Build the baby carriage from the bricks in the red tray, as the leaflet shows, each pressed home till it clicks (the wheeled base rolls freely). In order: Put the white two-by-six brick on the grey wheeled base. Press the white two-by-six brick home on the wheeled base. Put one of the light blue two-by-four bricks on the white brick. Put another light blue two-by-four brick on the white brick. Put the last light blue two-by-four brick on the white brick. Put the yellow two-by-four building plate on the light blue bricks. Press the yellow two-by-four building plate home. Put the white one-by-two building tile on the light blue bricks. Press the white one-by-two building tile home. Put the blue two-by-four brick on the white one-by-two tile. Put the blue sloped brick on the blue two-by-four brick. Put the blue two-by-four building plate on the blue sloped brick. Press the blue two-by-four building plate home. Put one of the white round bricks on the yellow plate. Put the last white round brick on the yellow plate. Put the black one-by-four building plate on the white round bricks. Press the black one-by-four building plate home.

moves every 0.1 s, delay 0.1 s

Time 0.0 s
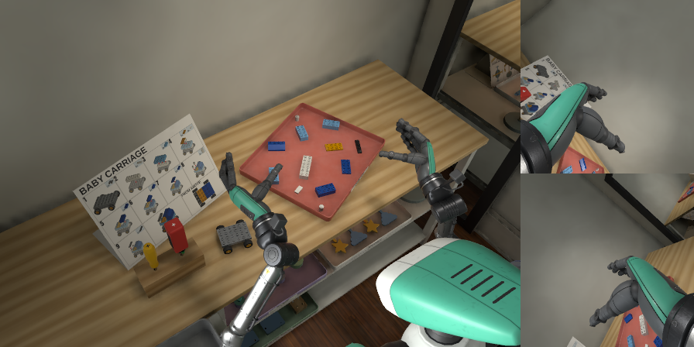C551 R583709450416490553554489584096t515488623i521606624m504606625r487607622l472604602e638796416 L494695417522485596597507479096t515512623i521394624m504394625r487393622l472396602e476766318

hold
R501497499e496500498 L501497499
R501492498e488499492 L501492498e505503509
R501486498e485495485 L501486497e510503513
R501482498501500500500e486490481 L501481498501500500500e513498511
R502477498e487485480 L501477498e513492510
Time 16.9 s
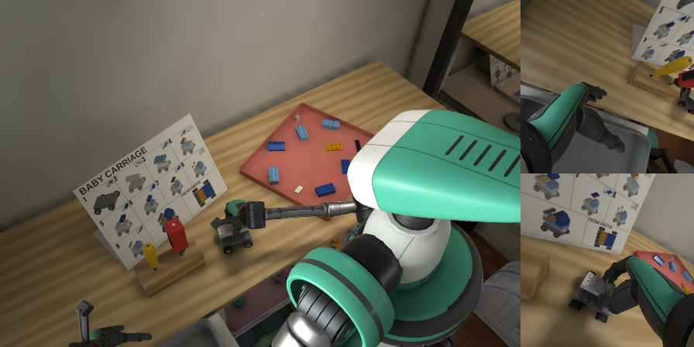C551 R477792435489599496467500594026t515527624i523567625m507567625r490543556l478542551e575754430 L421770347567564538574442466096t515512623i521394624m504394625r487393622l472396602e485740295

R500504500
R500504500
R500503500t504540482
R500503500
R500504500
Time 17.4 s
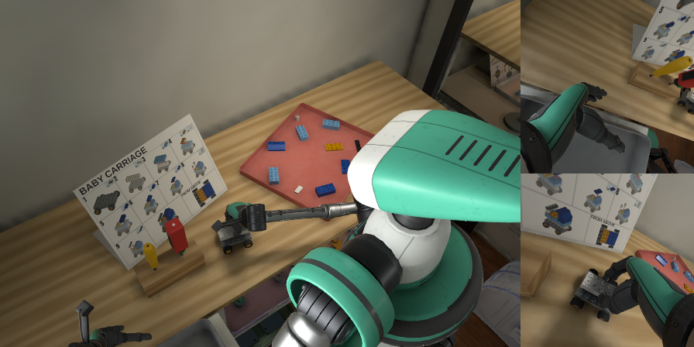C551 R477794435489599496466500594026t515527624i523567625m507567625r490543556l478542551e575754430 L421770347567564538574442466096t515512623i521394624m504394625r487393622l472396602e485740295

R500505500
R501507500
R501509500
hold
hold
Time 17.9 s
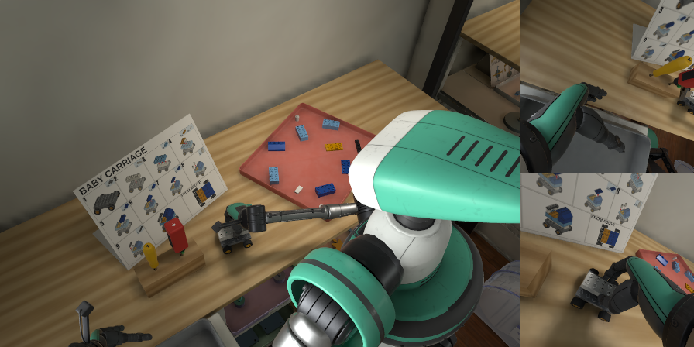C551 R477795435488599496466499594025t515527624i523567625m507567625r490543556l478542551e575754430 L421770347567564538574442466096t515512623i521394624m504394625r487393622l472396602e485740295

R502507501t502531488i499485495m499484494
R502505501t501511498i500495499m500494499
R501504500t500499500i500501500m500501500
R501503500t500499500i499501500m500501500
Rt500499500i499502500m500502500
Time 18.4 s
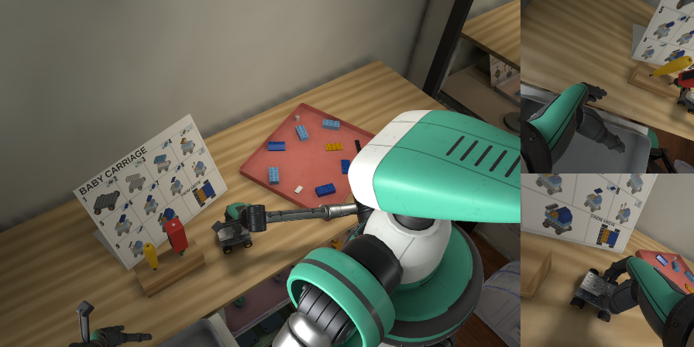C551 R477795435488599496466500594028t515526624i523568625m507568625r490543556l478542551e575754430 L421770347567564538574442466096t515512623i521394624m504394625r487393622l472396602e486740295

R501501500t500498500i500502500m500502500
R500497500t500494500i500506500m500505500r500499501l500499501
R500494500t500493500i501506500m500505500r500497503
R500489500t500496500i501504500m500503500r500498506l501498505
R500486501t500499500i501500500r500499504l501499503
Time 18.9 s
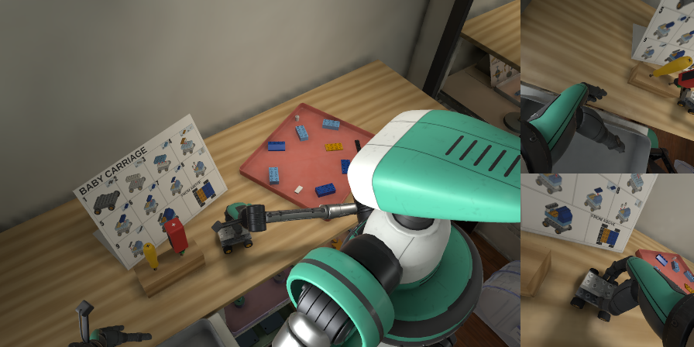C551 R477794435489599496466500594039t515520624i523574625m507573625r490541557l478541551e575754430 L421770347567564538574442466096t515512623i521394624m504394625r487393622l472396602e485740295

R498489507t500501500i500498500r500500503l501499506
R496493513r500500502
R495497515499501500500l501499504
R495498514r500500502l500500502
R497499508r500500502l500500501
